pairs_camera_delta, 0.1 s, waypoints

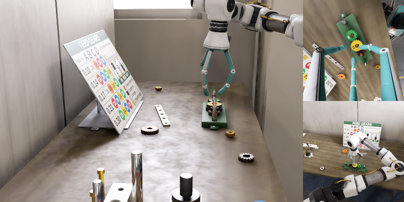R 204 -34 1313, -6 96 29, 41 29 -87, 47, tips 0 -31 199, 25 14 199, -25 14 199. Base. Camera 1324, -1 -96 -28

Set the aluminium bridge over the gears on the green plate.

position x=-43 y=-7 z=+1 rotation rx=+3.8 ry=-20.1 rz=+1.0 grip=-4 thumb thumb_x=+0 thumb_y=+2 thumb_z=+0 index index_x=-3 index_y=-2 index_z=+0 middle middle_x=+3 middle_y=-1 middle_z=+0 | base forward=-1 left=+0 turn_left=+0.0
